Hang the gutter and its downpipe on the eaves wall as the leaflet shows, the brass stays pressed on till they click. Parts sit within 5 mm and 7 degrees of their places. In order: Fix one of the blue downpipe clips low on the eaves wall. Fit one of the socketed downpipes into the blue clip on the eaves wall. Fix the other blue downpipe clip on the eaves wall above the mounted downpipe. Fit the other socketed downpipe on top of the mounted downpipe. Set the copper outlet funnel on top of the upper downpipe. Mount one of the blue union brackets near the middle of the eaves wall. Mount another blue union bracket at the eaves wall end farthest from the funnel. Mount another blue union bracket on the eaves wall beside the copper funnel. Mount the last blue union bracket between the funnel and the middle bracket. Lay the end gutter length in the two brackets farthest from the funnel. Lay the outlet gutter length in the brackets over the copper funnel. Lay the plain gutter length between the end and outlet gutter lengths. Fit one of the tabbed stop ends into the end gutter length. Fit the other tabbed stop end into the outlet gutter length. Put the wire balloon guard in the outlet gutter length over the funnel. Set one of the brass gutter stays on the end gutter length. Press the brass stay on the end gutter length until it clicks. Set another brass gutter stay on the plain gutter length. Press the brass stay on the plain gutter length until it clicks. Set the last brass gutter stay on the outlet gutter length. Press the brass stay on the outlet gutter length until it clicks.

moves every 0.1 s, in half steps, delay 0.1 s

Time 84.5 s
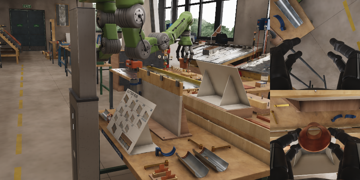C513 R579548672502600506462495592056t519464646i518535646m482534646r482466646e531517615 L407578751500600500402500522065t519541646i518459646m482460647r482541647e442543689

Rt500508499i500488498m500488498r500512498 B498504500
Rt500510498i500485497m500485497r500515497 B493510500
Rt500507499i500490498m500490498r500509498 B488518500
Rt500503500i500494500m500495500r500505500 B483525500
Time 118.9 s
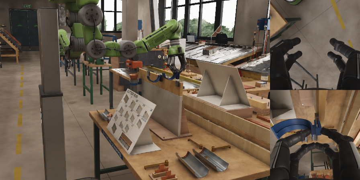C513 R562560625513598484592494538020t518484645i518519646m482505641r482496640e487528611 L355578772500600500402500521065t519541646i518459646m482460647r482541647e390543709

R495508497
R497510497
R498512499e498504499
R499510498e498502499
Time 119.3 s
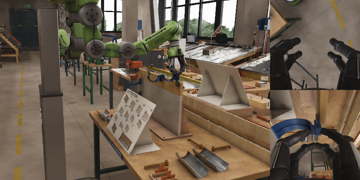C513 R562562625513598484592494538020t518484645i518519646m482505641r482496640e486530611 L355578772500600500402500521065t519541646i518459646m482460647r482541647e390543709

R499510496e498504499
R499510496e498506499
R498510499e498504499
R498510499
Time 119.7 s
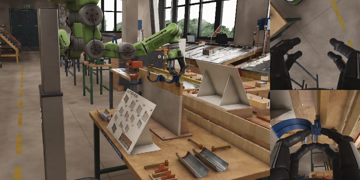C513 R562565625513598484592494538020t518483645i518519646m482505641r482496640e486531611 L355578772500600500402500521065t519541646i518459646m482460647r482541647e390543709

R497510497
R497510497
R499510496
R499512496
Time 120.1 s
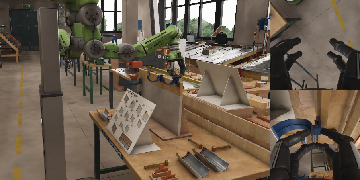C513 R562567625514598484592494538020t518484645i518519646m482505641r482496640e485532610 L355578772500600500402500521065t519541646i518459646m482460647r482541647e390543709

R497510497
R497510497
R498512499t500535480i499447458
R498510499
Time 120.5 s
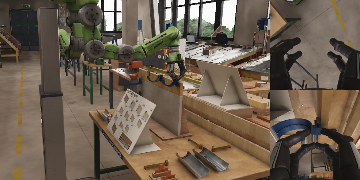C513 R562570625514598484592494538020t518484645i518519646m482505641r482496640e485534610 L355578772500600500402500521065t519541646i518459646m482460647r482541647e390543709

R497510497
R497512497
R497510497
hold
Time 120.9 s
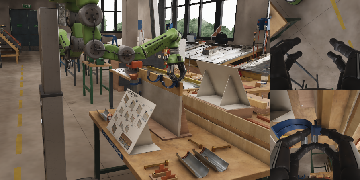C513 R562572625513598484592494538020t518483645i518519646m482505641r482496640e485535610 L355578772500600500402500521065t519541646i518459646m482460647r482541647e390543709

R497504497500500500500i499448459
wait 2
Rt500520492i499469485m500480489r500520489
Rt500499500i500499500m500499500r500501500
Ri500501500m500501500r500499500
Rt500499499i500501500
R497502497t500499499i500501500m500501499r500499499
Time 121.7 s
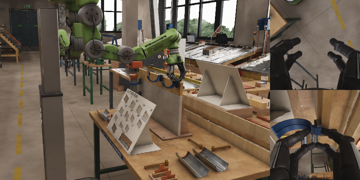C513 R562572625514598484592493538024t518481646i518521646m482507642r482494642e485536610 L355578772500600500402500521065t519541646i518459646m482460647r482541647e390543709

Rt500498500i500502501m500501500r500499500
R499500496t500495500i500504500m500510502r500489502
R499496496t500496501i500505501m500513504r500487504
R499476496i500505501m500513504r500487504
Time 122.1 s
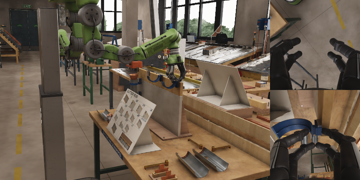C513 R562572625514598484592493538029t518478646i518523646m482510642r482491642e485536610 L355578772500600500402500521065t519541646i518459646m482460647r482541647e390543709

R499456496i500501501m500509503r500491503
R493452483i500499500
R486462467502500501500i500498500m500503501r500497501
R476480440506500505500
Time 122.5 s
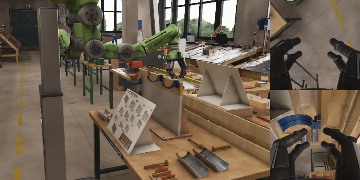C513 R561565624514598484592493538035t518476646i518526647m482523646r482478646e485532610 L355578772500600500402500521065t519541646i518459646m482460647r482541647e390543709

R469498417506500507500
R463512404507498508500r500499500
R460520399507498508500
R460522399504498505500
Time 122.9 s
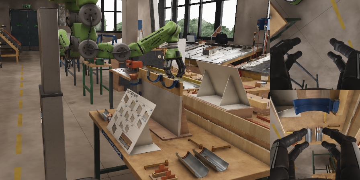C513 R555564608510599489592495539033t518476646i518525647m482524647r482476646e479532602 L355578772500600500402500521065t519541646i518459646m482460647r482541647e390543709

R458524402503496503500e456504465 Le500502500
R457522402501496504500
R454522401501496504500
R454522401501494502500
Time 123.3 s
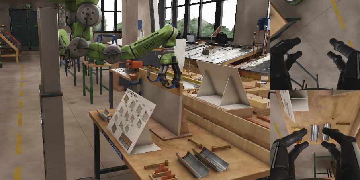C513 R546569587507599492591496541033t518476646i518525647m482524647r482476646e469534594 L355578772500600500402500521065t519541646i518459646m482460647r482541647e390543709

R457522402501494502500 L499498498
R455522403499494502500
R451520404499492502500
R445518406499492502500
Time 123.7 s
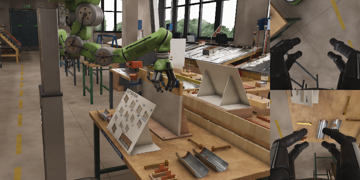C513 R535574565506600494589497545033t518476646i518525647m482524647r482476646e461536589 L355578772500600500402500521065t519541646i518459646m482460647r482541647e390543709

R442514409499492502500e479516485
R438512410499492502500e480516487
R435512415499490502500e478506490
R430508418499490502500
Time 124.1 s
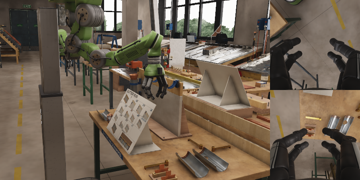C513 R522577545506600495586498551033t518476646i518525647m482524647r482476646e456539586 L355578772500600500402500521065t519541646i518459646m482460647r482541647e390543709

R426506420499490502500
R423502423499488502500
R420500428499488502500e485502490
R417498431499486502500e490506486
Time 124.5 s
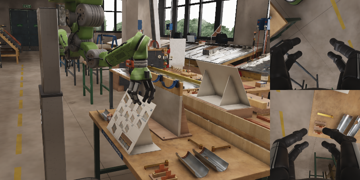C513 R506579528505600495581499558033t518476646i518525647m482524647r482476646e451538584 L355578772500600500402500521065t519541646i518459646m482460647r482541647e390543709

R417496431499484504500e491500482
R415496431500482506500e493494477
R416492433500478506500e495490470
R416488435502472506500e496488464
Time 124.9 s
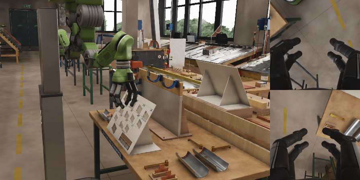C513 R487578513504600496574500568033t518476646i518525647m482524647r482476646e449539580 L355578772500600500402500521065t519541646i518459646m482460647r482541647e390543709

R422484442504470507500e496482459
R436486454504474507500
R455488467503480503500
R477494484501488502500
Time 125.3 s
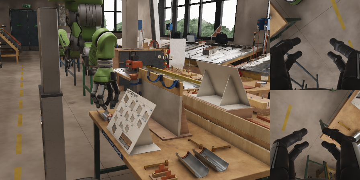C513 R470575501501600499558500581033t518476646i518525647m482524647r482476646e448535572 L355578771500600500402500521065t519541646i518459646m482460647r482541647e390543709

hold
hold
R502498501
hold
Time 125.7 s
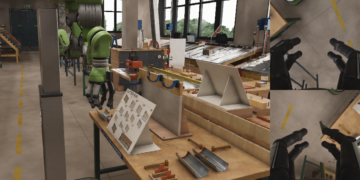C513 R467574499500600500554500584033t518476646i518525647m482524647r482476646e448533570 L355578771500600500402500521065t519541646i518459646m482460647r482541647e390543709

B506501500
B516503500
B527505500
B537508500
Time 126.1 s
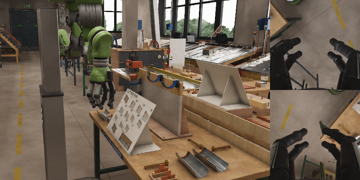C513 R468574500501600500554500584033t518476646i518525647m482524647r482476646e450533572 L356577772500600500402500521065t519541646i518459646m482460647r482541647e393543711

B546510500
B553511499
B556511499
B558511500
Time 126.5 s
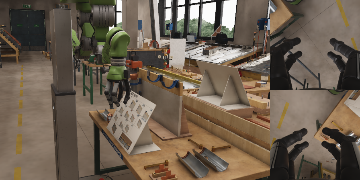C513 R486574512500600500554500584033t518476646i518525647m482524647r482476646e467533583 L374578784500600500402500522065t519541646i518459646m482460647r482541647e409543722

B558512500
B554511500
B549510500
B543509500
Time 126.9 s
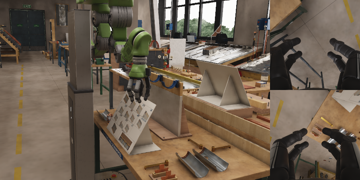C513 R507574526500600500554500584033t518476646i518525647m482524647r482476646e488533597 L395578799500600500402500522065t519541646i518459646m482460647r482541647e430543736

B535507499
B525505499
B513502500
hold
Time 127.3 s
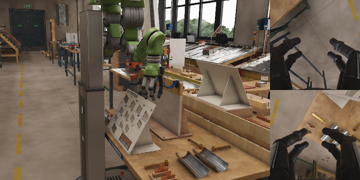C513 R521574536500600499554501584033t518476646i518525647m482524647r482476646e501533606 L410578808499600499402499522065t519541646i518459646m482460647r482541647e444543745

hold
hold
hold
hold
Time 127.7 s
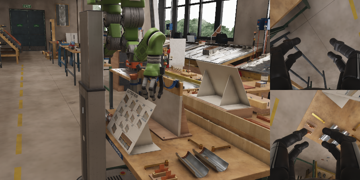C513 R520574535500600500554500584033t518476646i518525647m482524647r482476646e502533607 L409577807500600500402500522065t519541646i518459646m482460647r482541647e445543746

hold
L527502498498510501500t500495500i500505500m500505500r500495500
Re500502500 L549504490498522501500t500489500i500511500m500511500r500489500e524492476
L573506487498530501500t500488500i500512500m500512500r500488500
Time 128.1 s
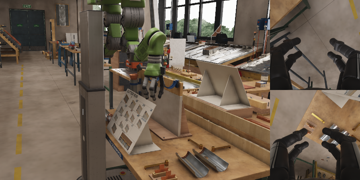C513 R521574536500600500554500584033t518476646i518525647m482524647r482476646e502533607 L412578808500600499403500525064t519540646i518460646m482460647r482540647e446543745

L592506487496534501500t500495500i500508500m500508499r500492499
L603510490496530501500t500482495i500526493m500526492r500473492
L605510496498522501500t500498500i500502500m500501500r500498500
L606512500498514501500t500488497i500516496m500516496r500484496
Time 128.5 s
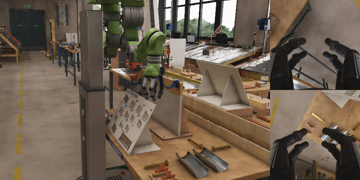C513 R521574535500600500554500584033t518476646i518525647m482524647r482476646e502534607 L430579805498600497411499546035t519526646i518475645m482476645r482524645e453542738

L607514502499510502500t500507502i500489503m500489503r500511503
L607514502501508502500
L606512500501506502500m500489503
L606510498501504502500
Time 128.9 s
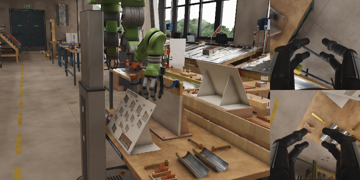C513 R521574535500600500554500584033t518476646i518525647m482524647r482476646e502534607 L454582804495600497416497554032t519525646i518477646m482477645r482523646e458545734

L606512498501502502500
L605512494501504502500
L604512492501506504500
L604510486501506504500
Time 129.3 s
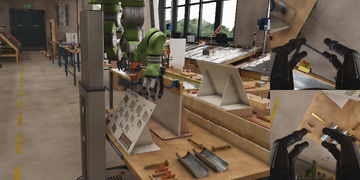C513 R521574535500600500554500584033t518476646i518525647m482524647r482476646e502534607 L477585803491600498418494557039t519528646i518472646m482473647r482528646e462547735

L604510480501508504500
L603510474501510504500
L602510470501512504500
L598508465501514504500
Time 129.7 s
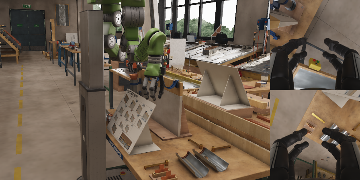C513 R521574535500600500554500584033t518476646i518525647m482524647r482476646e502534607 L500587798486599500422489562039t519528646i518472646m482473647r482528646e468548737

L596508459501516504500
L596508457499518504500
L595506455497520505500
L595506455497524503500
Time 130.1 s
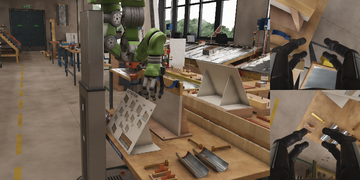C513 R521574535500600500554500584033t518476646i518525647m482524647r482476646e502534607 L521589789481598503431485571039t519528646i518472646m482473647r482528646e477547739

L595504455497526503500
L596504457496530501500
L593504460496534501500
L576514469496532499500
